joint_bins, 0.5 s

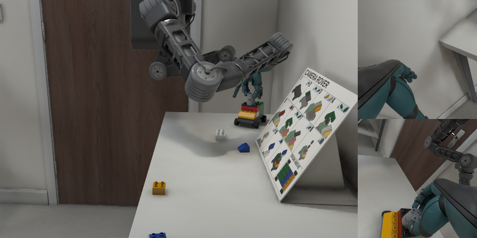R joints 36 34 -44 109 89 -100 -72, 377 -100 126, -1 1 -100, -67 74 1, 26, tips 15 26 124, 24 68 125, 6 68 125, -10 40 61. L joints -27 11 -4 139 1 -74 11, 360 232 41, 1 0 -100, -100 0 -1, 96, tips 15 12 123, 21 -106 124, 4 -106 125, -13 -107 122. Torso joints 304. Base. Camera 359 -1556 449, -17 94 -29, 98 18 1

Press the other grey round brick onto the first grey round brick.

123 130 127 129 125 132 124 26 130 144 123 126 120 126 127 121 125 128 129 125 127 128 128 128 128 128 128 255 128 128 128 128 128 128 128 128 128 128 128 128 128 128 128 128
